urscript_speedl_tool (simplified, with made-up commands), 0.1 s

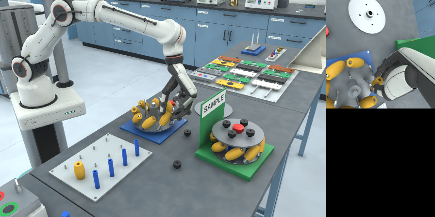R 11 535 932, -49 85 -20, 87 49 -6, 20, tips 22 46 177, 34 87 178, 9 88 178, -14 61 80, -31 59 72. Camera 616, -1 48 87, 100 2 0

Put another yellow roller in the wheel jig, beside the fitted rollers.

speedl(in_tool([-0.006, -0.003, 0.013, 0.00, 0.00, 0.00]), a=5)
rq_move(245)
set_thumb([0.000, 0.000, 0.000])
set_index([0.000, 0.000, 0.000])
set_middle([0.000, 0.000, 0.000])
set_ring([0.000, 0.000, 0.000])
set_little([0.000, 0.000, 0.000])
